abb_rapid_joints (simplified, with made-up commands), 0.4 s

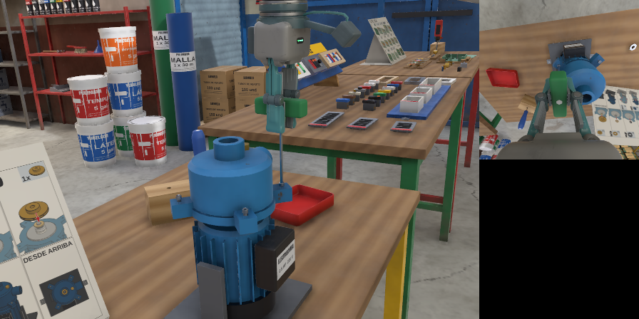R joints -9 103 137 137 0 -101 13, 764 113 302, 4 1 -100, 8 100 1, 20. Torso joints 613. Base. Camera 490 680 451, 50 -81 -31, -86 -51 -5
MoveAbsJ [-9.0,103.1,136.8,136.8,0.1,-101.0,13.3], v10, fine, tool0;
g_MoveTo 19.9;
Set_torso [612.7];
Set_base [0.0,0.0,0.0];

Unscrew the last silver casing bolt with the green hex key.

MoveAbsJ [-8.3,103.0,139.3,139.3,1.9,-102.2,-49.8], v30, fine, tool0;
g_MoveTo 11.0;
Set_base [0.0,0.1,0.0];
